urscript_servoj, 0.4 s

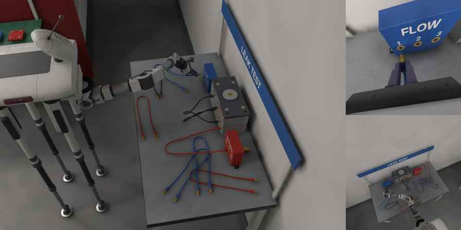R joints 4 103 -114 68 -114 58 79, 961 281 68, 69 -2 -72, -2 -100 1, 14. Torso joints 634. Base. Camera 556 -1363 1621, 9 64 -76, 99 -16 -2
servoj([0.0765, 1.7892, -1.9813, 1.1952, -1.9956, 1.0054, 1.3760])
rq_move(222)
set_torso([0.634])
set_base([0.000, 0.000, 0.0000])

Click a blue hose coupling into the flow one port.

servoj([0.0645, 1.7643, -1.9840, 1.1412, -1.9918, 0.9755, 1.3321])
rq_move(254)
set_base([0.000, 0.000, -0.0001])
